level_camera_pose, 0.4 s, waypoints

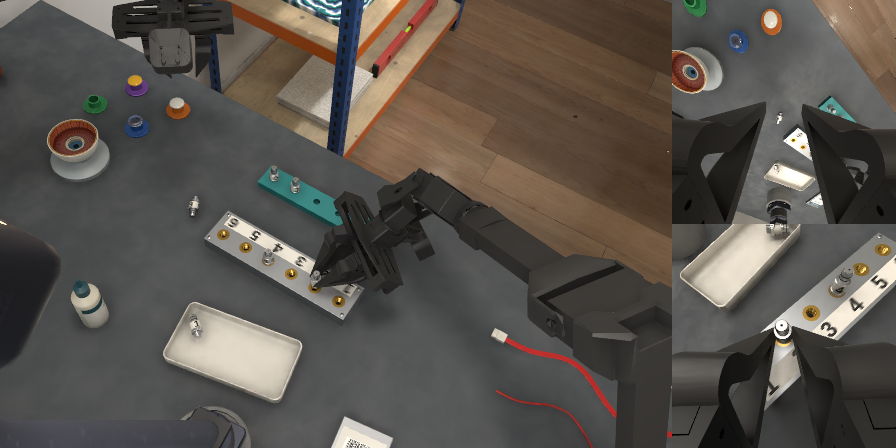R 43 839 456, -62 74 -25, -34 3 94, 15. L -162 691 695, 1 100 1, 99 -1 13, 33. Camera 882, 6 84 55, 100 -8 0
R511710364438574475466503594015 L460673424501600501599499513033

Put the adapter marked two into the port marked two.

R511711364438574475466503594011
